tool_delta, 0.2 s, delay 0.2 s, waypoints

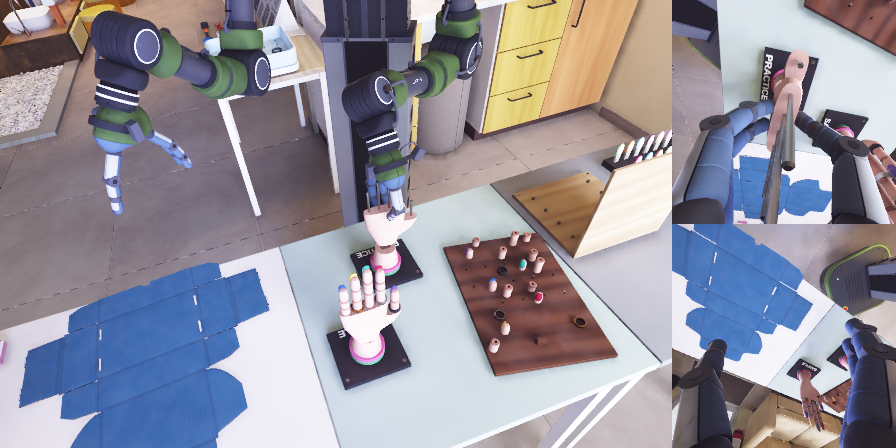R -378 439 576, 0 100 1, 57 0 82, 126, tips 0 -75 146, 12 74 147, -12 74 147. L 48 597 628, -1 100 3, 40 4 -92, 21, tips 0 19 144, 12 -18 146, -12 -22 146. Base. Camera 792, -7 71 70, 100 10 0

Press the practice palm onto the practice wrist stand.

R500500501 L500501504503499491486t500480491i500516493m500515494 B500500500
